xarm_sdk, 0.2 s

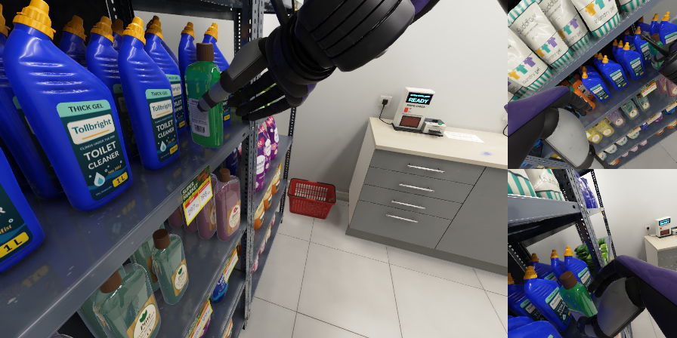R 805 -125 1373, 81 -9 -58, -10 -99 1, 70, tips 26 34 218, 37 130 219, 7 130 219, -22 131 213, -48 135 191. L 571 341 1513, 0 0 -100, -100 0 0, 168, tips 26 19 216, 37 -182 218, 7 -183 219, -22 -184 213, -49 -181 180. Camera 564 354 1506, 27 -82 -51, -94 -33 3
right.set_servo_cartesian([805.4, -124.6, 1372.9, 179.4, -54.5, -5.3])
right.set_gripper_position(355)
right.move_thumb(26.4, 33.6, 217.7)
right.move_index(36.5, 129.7, 219.2)
right.move_middle(7.2, 130.2, 218.8)
right.move_ring(-21.7, 131.0, 212.8)
right.move_little(-47.8, 134.9, 191.4)
left.set_servo_cartesian([571.2, 341.4, 1513.1, -179.9, 0.3, -89.8])
left.set_gripper_position(850)
left.move_thumb(26.4, 18.7, 216.1)
left.move_index(36.8, -182.4, 218.3)
left.move_middle(7.0, -183.0, 219.2)
left.move_ring(-21.9, -184.0, 212.7)
left.move_little(-49.0, -180.8, 180.0)

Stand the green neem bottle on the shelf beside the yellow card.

right.set_servo_cartesian([829.6, -128.0, 1373.4, 180.1, -55.0, -5.9])
right.set_gripper_position(354)
right.move_thumb(26.5, 33.3, 217.7)
right.move_index(36.5, 129.0, 219.5)
right.move_ring(-21.7, 131.5, 212.8)
right.move_little(-47.8, 134.7, 191.4)
left.set_servo_cartesian([570.6, 341.5, 1513.4, -180.0, 0.2, -89.8])
